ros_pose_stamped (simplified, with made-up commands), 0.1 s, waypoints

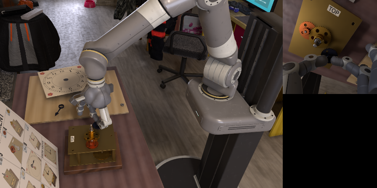R 552 74 945, -1 2 -100, 44 -90 -3, 5, tips 0 -17 158, 30 95 176, 0 12 160, -30 95 176. Base. Camera 568 834 1640, -18 -79 -59, -98 17 7
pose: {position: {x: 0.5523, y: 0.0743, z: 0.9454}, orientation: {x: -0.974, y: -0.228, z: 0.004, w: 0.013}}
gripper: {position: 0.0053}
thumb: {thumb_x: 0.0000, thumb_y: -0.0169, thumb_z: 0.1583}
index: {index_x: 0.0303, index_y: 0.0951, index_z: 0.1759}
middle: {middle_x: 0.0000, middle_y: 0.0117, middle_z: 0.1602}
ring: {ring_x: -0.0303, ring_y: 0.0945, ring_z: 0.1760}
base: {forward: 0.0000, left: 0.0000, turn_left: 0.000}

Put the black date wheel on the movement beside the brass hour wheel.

pose: {position: {x: 0.5513, y: 0.0744, z: 0.9306}, orientation: {x: -0.973, y: -0.228, z: 0.003, w: 0.013}}
gripper: {position: 0.0000}
thumb: {thumb_x: 0.0000, thumb_y: -0.0126, thumb_z: 0.1557}
index: {index_x: 0.0303, index_y: 0.0948, index_z: 0.1760}
middle: {middle_x: 0.0000, middle_y: 0.0066, middle_z: 0.1575}
ring: {ring_x: -0.0303, ring_y: 0.0959, ring_z: 0.1758}
base: {forward: -0.0001, left: 0.0000, turn_left: 0.000}
